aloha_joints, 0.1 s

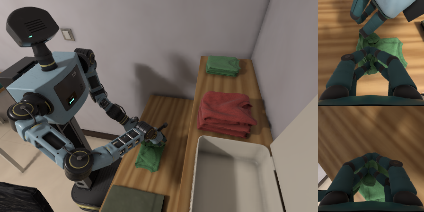R joints 66 28 -89 85 -108 48 -72, 535 -1 102, 24 45 -86, 66 -72 -20, 0, tips 19 -2 131, 19 7 132, -19 2 130, -19 -14 130. L joints -5 6 -45 116 -26 -69 125, 435 1 106, 72 -14 -68, -19 -98 0, 0, tips 18 3 132, 19 -6 134, -19 -4 130, -19 13 130. Torso joints 757. Base. Camera 661 -608 921, -15 72 -67, 99 16 -5
[-0.086, 0.109, -0.787, 2.022, -0.448, -1.197, 2.189, 0.00, 0.018, 0.003, 0.132, 0.019, -0.006, 0.134, -0.019, -0.004, 0.130, -0.019, 0.013, 0.130, 1.154, 0.488, -1.548, 1.483, -1.892, 0.830, -1.250, 0.00, 0.019, -0.002, 0.131, 0.019, 0.007, 0.132, -0.019, 0.002, 0.130, -0.019, -0.014, 0.130, 0.757, 0.000, 0.000, 0.000]

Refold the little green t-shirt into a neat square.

[-0.059, 0.092, -0.808, 1.967, -0.424, -1.176, 2.176, 0.00, 0.018, -0.026, 0.112, 0.019, 0.037, 0.099, -0.019, 0.030, 0.103, -0.019, -0.022, 0.107, 1.127, 0.527, -1.531, 1.455, -1.799, 0.811, -1.374, 0.00, 0.019, 0.024, 0.113, 0.019, -0.033, 0.101, -0.019, -0.033, 0.102, -0.019, 0.022, 0.106, 0.757, 0.000, 0.000, 0.001]
